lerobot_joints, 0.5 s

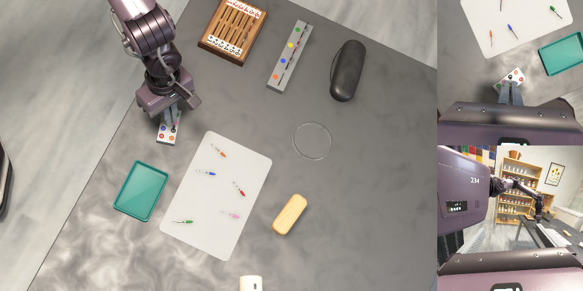R joints 66 60 -62 112 -42 67 -138, 364 -50 279, -49 87 -7, 83 49 27, 110. L joints 38 107 -56 97 -57 9 -80, 376 597 50, 25 5 -97, 19 -98 0, 4. Torso joints 642. Camera 838 281 1388, -25 27 -93, 45 89 13
{"right_j1.pos": 65.7, "right_j2.pos": 60.5, "right_j3.pos": -61.6, "right_j4.pos": 111.9, "right_j5.pos": -42.4, "right_j6.pos": 66.9, "right_j7.pos": -137.9, "right_grip.pos": 100, "left_j1.pos": 38.4, "left_j2.pos": 107.2, "left_j3.pos": -56.1, "left_j4.pos": 97.4, "left_j5.pos": -56.8, "left_j6.pos": 8.8, "left_j7.pos": -79.8, "left_grip.pos": 3, "t1.pos": 642.2}

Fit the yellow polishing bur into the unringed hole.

{"right_j1.pos": 65.7, "right_j2.pos": 60.5, "right_j3.pos": -61.6, "right_j4.pos": 111.9, "right_j5.pos": -42.4, "right_j6.pos": 66.9, "right_j7.pos": -137.9, "right_grip.pos": 100, "left_j1.pos": 38.3, "left_j2.pos": 107.1, "left_j3.pos": -56.6, "left_j4.pos": 97.4, "left_j5.pos": -56.1, "left_j6.pos": 8.5, "left_j7.pos": -79.8, "left_grip.pos": 0, "t1.pos": 642.2}
